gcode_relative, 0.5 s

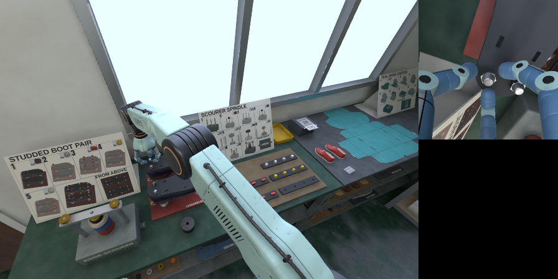R 639 250 152, 0 1 -100, -99 13 0, 28, tips 0 -22 147, 19 11 147, -19 11 147. Base. Camera 48 181 767, 69 -26 -68, -35 -94 0

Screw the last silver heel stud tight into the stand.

G91 G1 X0.1 Y0.0 Z-1.8 A0.0 B0.0 C12.7 S27.7
